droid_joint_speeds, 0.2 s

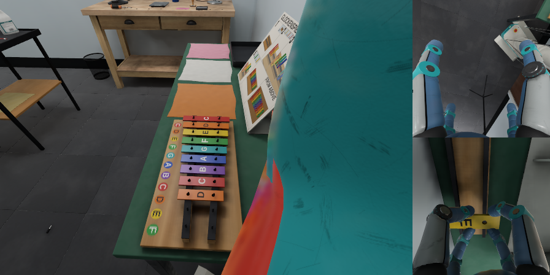R joints -7 91 -73 59 -18 33 121, 47 -778 74, 0 -1 -100, 95 -31 1, 31, tips 0 -22 122, 22 0 122, 0 22 121, -22 0 122. L joints 85 58 -51 88 -83 112 -40, 485 270 501, 0 -1 -100, 0 -100 1, 126, tips 0 73 123, 73 0 123, 0 -73 123, -73 0 123. Torso joints 636. Base. Head -60 45. Camera 116 -71 412, 35 -61 -71, -87 -50 0

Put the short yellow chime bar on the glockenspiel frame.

[0.09, 0.01, -0.15, 0.00, 0.12, -0.01, -0.08, 0.87, 0.000, 0.008, -0.003, -0.010, 0.000, -0.008, 0.000, -0.010, -0.008, 0.010, 0.000, -0.007, 0.00, -0.01, -0.01, -0.02, -0.01, 0.00, -0.01, 0.00, 0.000, 0.000, 0.000, 0.000, 0.000, 0.000, 0.000, 0.000, 0.000, 0.000, 0.000, 0.000, 0.034, 0.000, 0.000, 0.00, 0.00, 0.00]
